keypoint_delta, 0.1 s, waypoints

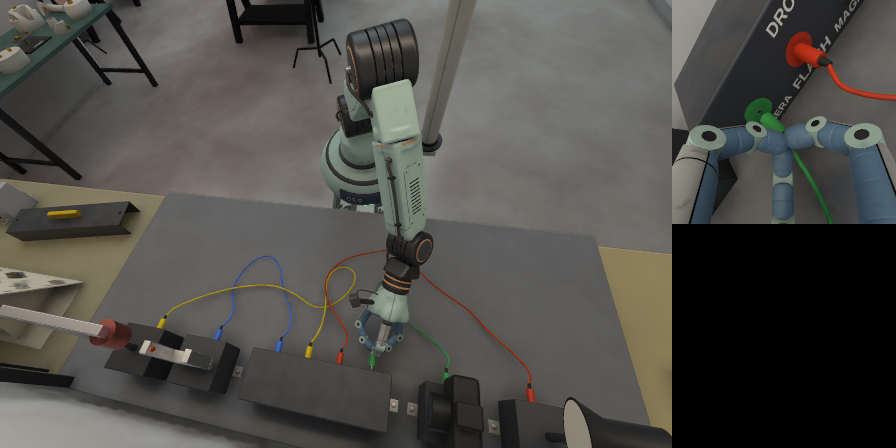R 17 714 119, -34 59 -73, 3 78 62, 0, tips 0 -5 131, 9 4 134, -9 4 133. Base. Camera 753, -8 84 54, 100 9 0

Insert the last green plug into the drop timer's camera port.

R498500492500491495501507507t500514489i477489478m523488478 B500500500
